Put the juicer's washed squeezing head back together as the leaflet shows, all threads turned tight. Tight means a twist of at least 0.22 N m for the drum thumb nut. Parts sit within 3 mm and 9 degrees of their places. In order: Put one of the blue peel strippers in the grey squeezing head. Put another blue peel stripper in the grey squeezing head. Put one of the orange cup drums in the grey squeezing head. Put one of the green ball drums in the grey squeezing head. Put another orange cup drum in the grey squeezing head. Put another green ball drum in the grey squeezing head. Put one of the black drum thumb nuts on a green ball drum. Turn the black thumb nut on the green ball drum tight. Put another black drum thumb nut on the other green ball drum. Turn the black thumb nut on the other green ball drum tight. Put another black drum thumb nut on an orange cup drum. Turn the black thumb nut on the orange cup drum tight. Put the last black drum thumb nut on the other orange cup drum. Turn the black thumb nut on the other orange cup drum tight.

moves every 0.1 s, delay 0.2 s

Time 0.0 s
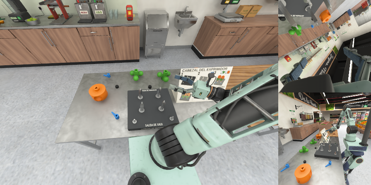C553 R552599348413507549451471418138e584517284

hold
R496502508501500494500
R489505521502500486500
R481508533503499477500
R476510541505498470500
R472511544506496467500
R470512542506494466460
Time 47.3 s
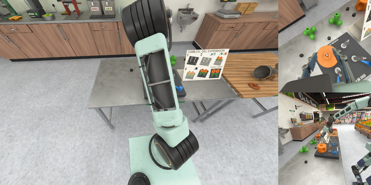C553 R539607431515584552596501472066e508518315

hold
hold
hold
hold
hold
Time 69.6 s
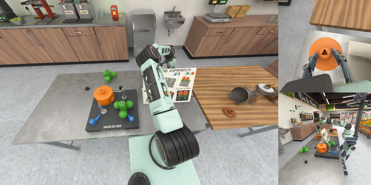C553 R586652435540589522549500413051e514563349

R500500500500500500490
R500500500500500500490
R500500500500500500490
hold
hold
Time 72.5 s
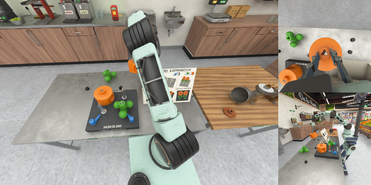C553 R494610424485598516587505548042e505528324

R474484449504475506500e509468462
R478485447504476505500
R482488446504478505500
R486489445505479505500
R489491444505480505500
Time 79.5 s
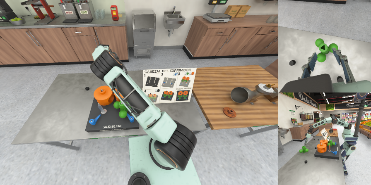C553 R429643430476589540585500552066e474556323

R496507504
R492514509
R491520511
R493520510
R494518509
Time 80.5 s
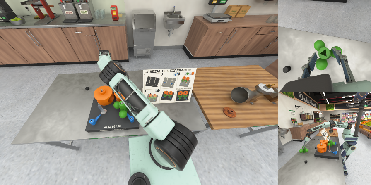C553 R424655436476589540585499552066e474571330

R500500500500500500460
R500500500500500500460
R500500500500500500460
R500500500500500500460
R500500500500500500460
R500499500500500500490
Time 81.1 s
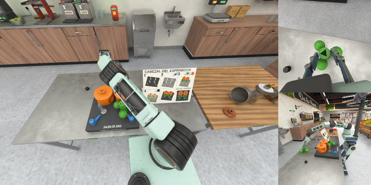C553 R424655436476589540585499552043e474571330

R500499500500500500490
R500499500500500500490
hold
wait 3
R500499501
hold
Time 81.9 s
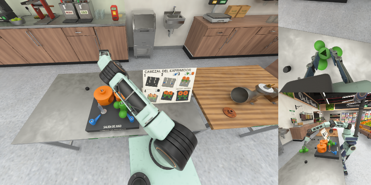C553 R424655436476589540585499552043e474571330

hold
hold
hold
Re504496502
R501498500e509493507
Re513491508
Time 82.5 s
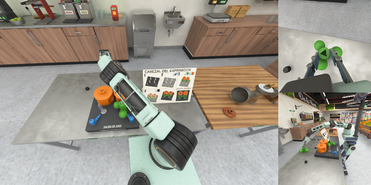C553 R424655437476589540585499552043e475571331

Re513492508
Re513493508
Re513495508
R500498500e513496508
Re513497508
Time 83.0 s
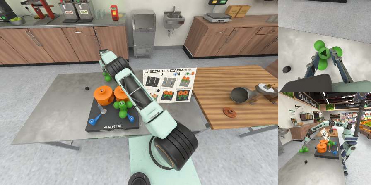C553 R424655437477589540585499552043e482567335

Re514497508
Re514499508
R501498501e514500507
Re514501507
Re514502508
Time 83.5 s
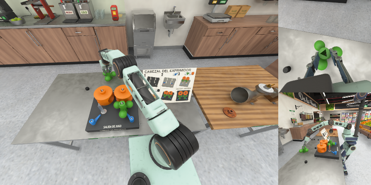C553 R424654437476589540585499552043e489567339

Re514503507
Re514505508
R501499500500501501500e514505509
Re514506508
R501500499500500500500e513509508
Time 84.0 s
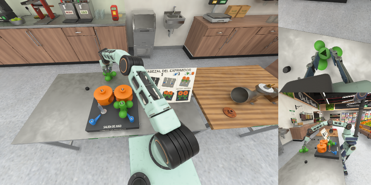C553 R424654437476589540585499552043e495570344

Re511509507
R501495500e511506506
R502482500e509497504
R504468497499499500500
R512456489498499499500
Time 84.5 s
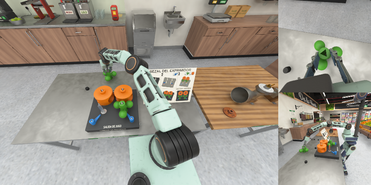C553 R424652436476589540585499552043e501573347

R520455481498499499500
R527459473497499499500
R530466467496498498500
R530470462497498498500e537458487
R528472458497498498500
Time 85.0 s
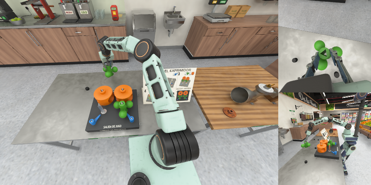C553 R435631426477591536584500554043e516550344

R526475456497498498500
R523477454497498499500
R520479452497498499500
R518479450498498499500e522467471
R513480448498498500500
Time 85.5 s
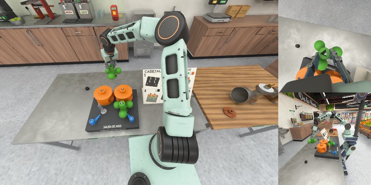C553 R449617402478592532582500557043e533528331

R509481447499498500500
R504482446500497500500
R500483444
R496485445500498501500e503477460
R492487446501498502500e501480461
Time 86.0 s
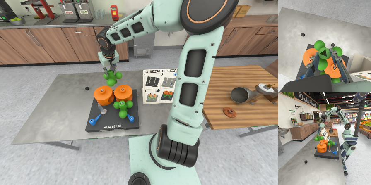C553 R453608374477592531580500560043e540511310

R488488446501498502500e496482458
R483489446501498502500e490484457
R479492448502498502500e487487460
R476495450502499502500
R475500456502499501500
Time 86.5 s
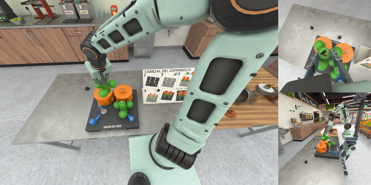C553 R446602345472590533578500563043e537502287

R477506465501499501500
R485513479
R494515493500499501500
R498510500
R500503501
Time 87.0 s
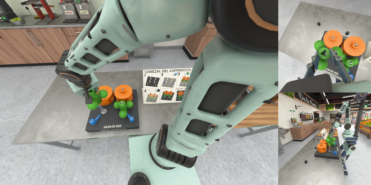C553 R437606330471589535577500564043e529500279

hold
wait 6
R500500500
hold
R500500499
hold
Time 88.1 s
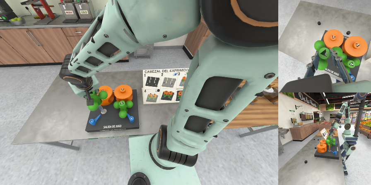C553 R437608330470589535577500564043e528500280

hold
R500500500
R500504500
R500508500501500500500
R500511500
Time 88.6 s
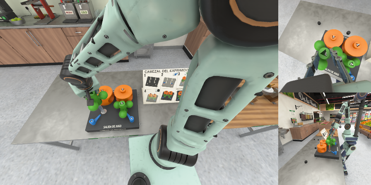C553 R437608330470589535577500564043e528500281

R500512499
R500513500
R500513500
R500514500
R500515499
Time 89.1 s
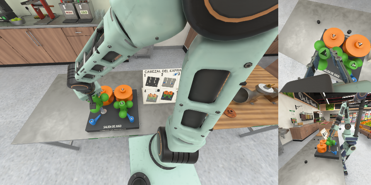C553 R437616330470589536576500564043e526502286

R501521499
R500528500
R500533500e483511524
R500533499e482512524
R500529499e484512519
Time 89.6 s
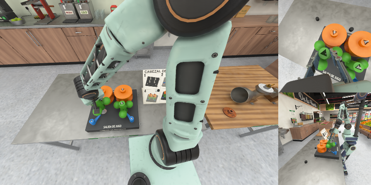C553 R437629330470588536577499564043e519505295

R501524499
R501518499
R500512500
R500506500
hold
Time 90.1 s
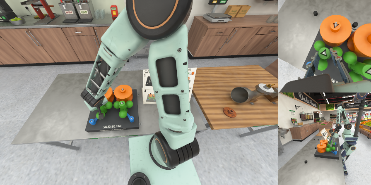C553 R437641330470589536576500565043e512510303

hold
hold
R500502500499500500523
hold
hold
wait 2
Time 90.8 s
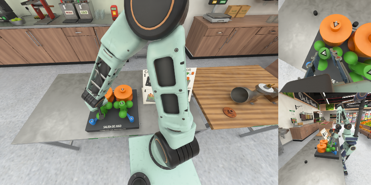C553 R437641330470588536576500565043e512510303

hold
hold
R500499500
hold
hold
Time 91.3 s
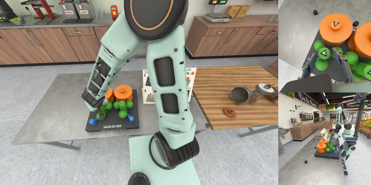C553 R437642330470589535576500565066e512511304

hold
R500486500500499499500
R498472502501498498500
R490463511501493496500
R481464521501487493500
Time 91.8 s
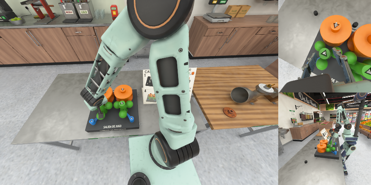C553 R436635330471589536575499566066e515508300

R473471532501483491500e507515534
R469479539502480489490
R471488546502478489500
R475494548501477489500
R482499552501475489500
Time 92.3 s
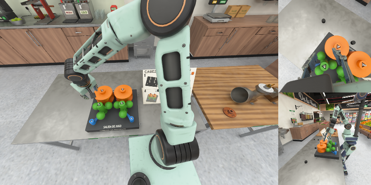C553 R423622347476593529550486586056e517517316

R489505553501474490500e490540538
R500509553501473490500e495540534
R510513553501472490500e498538529
R520517549501472491500
R527521542500472491500
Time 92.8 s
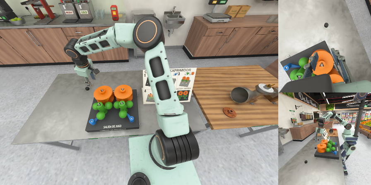C553 R419624376484597518500481598056e512539336

R534523537499472492500
R537525531499472492500
R541528526499473493500
R541531521498474494500e520524514
R539535517497476494500
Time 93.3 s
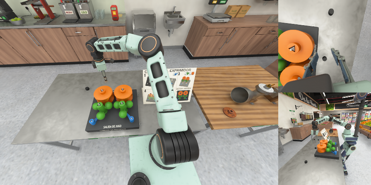C553 R438637395492599509448488585056e518553346

R537539513497477495500
R530541509498479496500
R524542506498482496500
R514536503498487497500
R506527501499492498500e499519505
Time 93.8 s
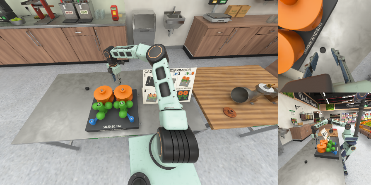C553 R455658401499600502418498558056e525566351

R501513500500496499500
hold
hold
hold
hold
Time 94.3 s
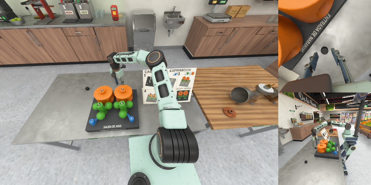C553 R457666401501600500414500551056e525571353

R501502500500503500500
R501505501500506500500
R500511501500506500500
R500516500
R500518499500501500500
R501516500
